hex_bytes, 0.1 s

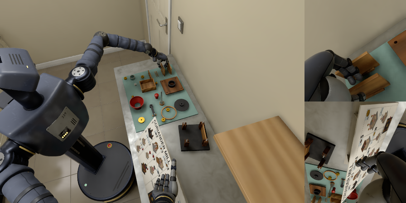R 26 645 146, 17 24 96, -10 97 -23, 96, tips 15 -12 123, 21 106 124, 4 106 125, -13 107 122, -28 104 102. L 17 941 996, 0 100 0, -94 0 -33, 20, tips 15 -29 125, 24 -64 125, 6 -64 125, -10 -40 66, -21 -39 59. Base. Camera 1019, -6 82 57, 100 7 0

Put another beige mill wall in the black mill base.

8008008008008008000008008008008008008008008008008008008008008008007FC7FE821800800800DEC8017E2800800813801800813801800800800800800800800800800
